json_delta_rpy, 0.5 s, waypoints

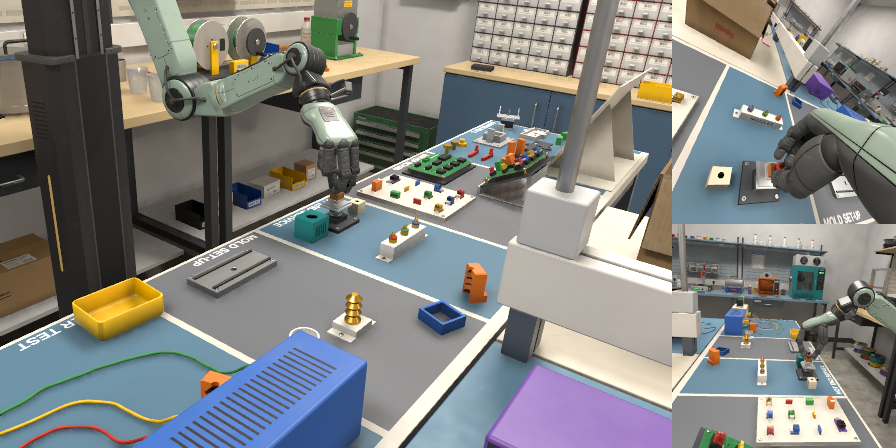R 666 -154 971, 5 -4 -100, 73 -68 6, 15, tips 20 39 148, 31 74 150, 8 73 150, -13 49 79. Camera 1037 -1266 1412, -29 86 -41, 94 34 6

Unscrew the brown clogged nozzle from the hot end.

{"arm": {"position": {"x": 1.6, "y": 0.4, "z": -0.3}, "rotation": {"roll": 0.1, "pitch": 0.3, "yaw": -45.3}, "grip": 0.06, "thumb": {"thumb_x": -0.2, "thumb_y": 0.1, "thumb_z": 0.2}, "index": {"index_x": 0.1, "index_y": -9.3, "index_z": 0.1}, "middle": {"middle_x": 0.0, "middle_y": -10.3, "middle_z": 0.1}, "ring": {"ring_x": 0.0, "ring_y": -0.4, "ring_z": -0.1}}}
